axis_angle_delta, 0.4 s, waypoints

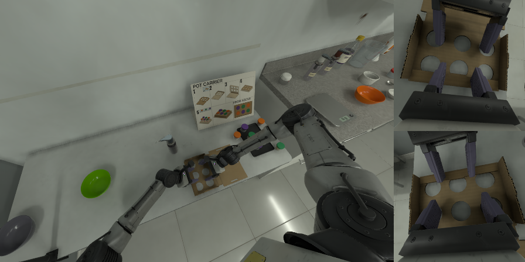R 363 -211 22, 22 73 -65, 96 -29 0, 84. L 385 -141 27, -21 -67 -71, -96 29 0, 53. Base. Camera 215 -42 789, 42 -32 -85, -61 -79 0

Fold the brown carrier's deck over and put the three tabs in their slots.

right position: -0.2 0.4 -0.5; rotation: 0.38 -0.44 0.81 0.2; gripper: 9.4
left position: 0.1 1.2 2.7; rotation: -0.79 0.45 -0.41 0.3; gripper: 5.2
base: 0.0 0.0 0.0
